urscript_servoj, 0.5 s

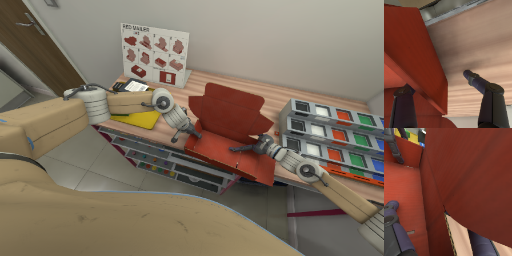R joints 32 27 -66 60 -6 20 103, 498 -104 928, 56 76 -33, 81 -43 40, 67, tips 0 -98 130, 0 -15 121. L joints 54 23 -81 83 -55 -40 24, 436 135 905, 33 -14 -93, 29 96 -4, 68, tips 0 40 146, 0 -45 147. Torso joints 673. Base. Head 17 57. Camera 79 19 1529, 52 16 -84, 29 -96 0
servoj([0.5510, 0.4723, -1.1462, 1.0506, -0.1128, 0.3488, 1.7920]) # right
rq_move(120) # right
set_thumb([0.000, -0.098, 0.130]) # right
set_index([0.000, -0.015, 0.121]) # right
servoj([0.9512, 0.3965, -1.4199, 1.4442, -0.9557, -0.7045, 0.4183]) # left
rq_move(117) # left
set_thumb([0.000, 0.040, 0.146]) # left
set_index([0.000, -0.045, 0.147]) # left
set_torso([0.673])
set_base([0.000, 0.000, 0.0000])
set_head([0.2989, 0.9993])

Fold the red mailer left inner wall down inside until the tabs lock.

servoj([0.5233, 0.4553, -1.1697, 1.0178, -0.0494, 0.3523, 1.6998]) # right
rq_move(114) # right
set_thumb([0.000, -0.104, 0.125]) # right
set_index([0.000, -0.018, 0.117]) # right
servoj([0.9680, 0.4488, -1.4334, 1.4777, -0.9536, -0.6818, 0.4232]) # left
rq_move(131) # left
set_thumb([0.000, 0.039, 0.146]) # left
set_index([0.000, -0.028, 0.145]) # left
